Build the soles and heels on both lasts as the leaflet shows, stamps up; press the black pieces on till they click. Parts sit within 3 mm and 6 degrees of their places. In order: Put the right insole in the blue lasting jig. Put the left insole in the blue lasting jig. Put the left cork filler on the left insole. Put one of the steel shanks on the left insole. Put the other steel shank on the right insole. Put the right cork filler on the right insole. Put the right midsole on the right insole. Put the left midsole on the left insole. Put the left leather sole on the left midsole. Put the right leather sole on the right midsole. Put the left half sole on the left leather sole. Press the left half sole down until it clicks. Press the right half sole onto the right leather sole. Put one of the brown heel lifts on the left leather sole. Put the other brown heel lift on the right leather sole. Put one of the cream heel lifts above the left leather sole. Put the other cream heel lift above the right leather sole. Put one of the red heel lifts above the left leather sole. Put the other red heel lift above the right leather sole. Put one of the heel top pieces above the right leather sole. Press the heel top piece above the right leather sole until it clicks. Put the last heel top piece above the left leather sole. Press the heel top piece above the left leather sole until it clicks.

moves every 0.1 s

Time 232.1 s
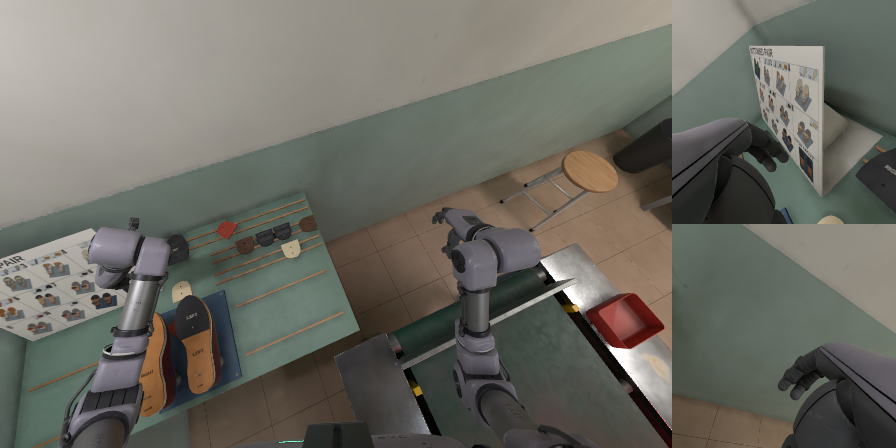C567 R575648307500600500496500600071t515504625i524589625m505589625r489540566l473538559e580649219 L359661284500600500597500524083t515502625i525404625m505404625r489460566l473463560e392633210

B515531480
B509520487
hold
hold
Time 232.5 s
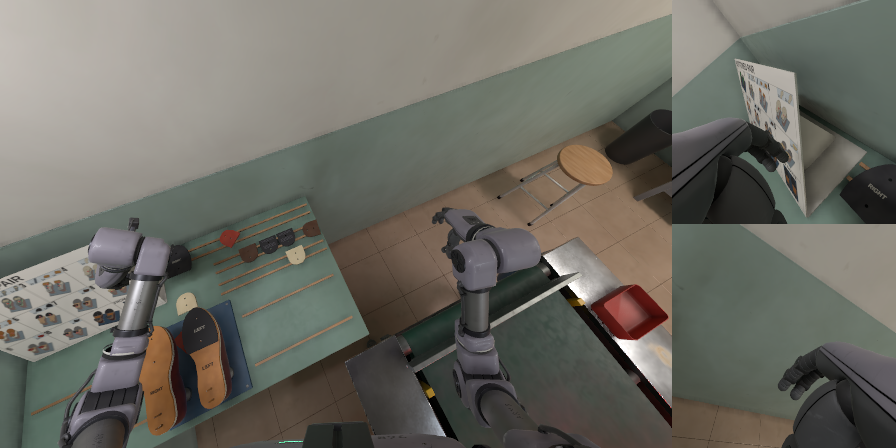C567 R575648307500600500496500600071t515504625i524589625m505589625r489540566l473538559e580649219 L359661284500600500597500524083t515502625i525404625m505404625r489460566l473463560e391633210

hold
hold
hold
hold
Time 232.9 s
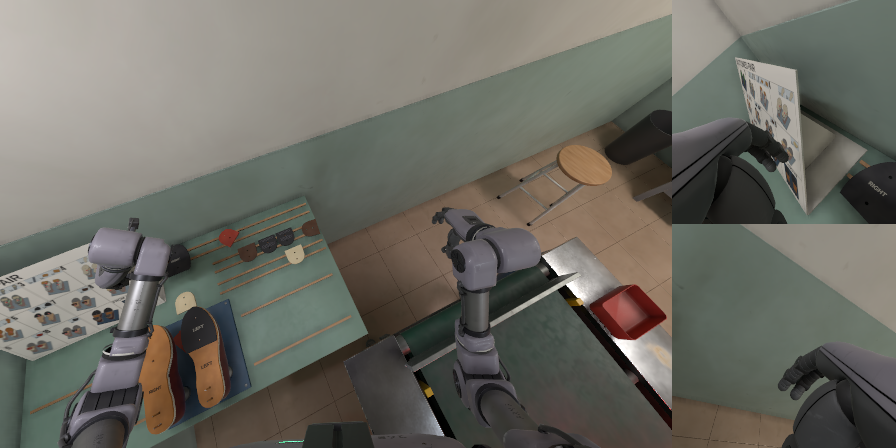C567 R575648307500600500496500600071t515504625i524589625m505589625r489540566l473538559e580649219 L359661284500600500597500524083t515502625i525404625m505404625r489460566l473463560e391633210

hold
hold
L507507507
L516515516500499500500
L525526526500497500500
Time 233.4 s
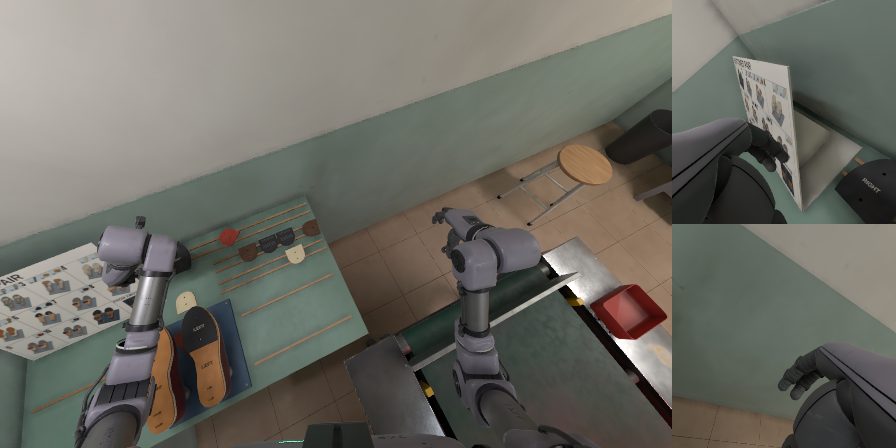C567 R575648307500600500496500600071t515504625i524589625m505589625r489540566l473538559e580649219 L361662285500600500597500524083t515502625i525404625m505404625r489460566l473463560e398637214

L527534533500496500500
L519543533500496500500
L505549528500496500500
L484551518500496501500
